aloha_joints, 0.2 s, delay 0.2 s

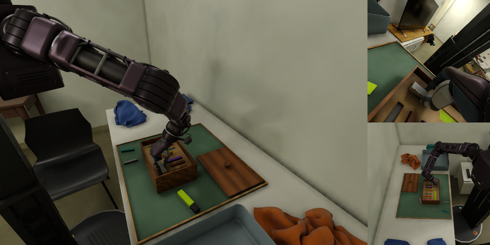R joints 51 61 -96 88 101 -74 -136, 282 -304 84, 0 -1 -100, -92 40 -1, 5, tips 13 26 104, 13 49 106, 5 37 53, -8 35 48, -18 35 43. Torso joints 820. Base. Camera -45 -729 573, 64 59 -49, 66 -75 -3
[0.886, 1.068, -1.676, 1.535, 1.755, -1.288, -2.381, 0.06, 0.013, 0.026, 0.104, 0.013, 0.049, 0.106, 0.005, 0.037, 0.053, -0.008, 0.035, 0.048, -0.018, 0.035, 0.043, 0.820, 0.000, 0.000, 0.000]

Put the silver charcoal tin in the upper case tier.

[0.877, 1.059, -1.673, 1.513, 1.766, -1.287, -2.391, 0.00, 0.014, 0.041, 0.100, 0.016, 0.036, 0.100, 0.005, 0.037, 0.053, -0.008, 0.035, 0.048, -0.018, 0.035, 0.043, 0.820, 0.000, 0.000, 0.000]
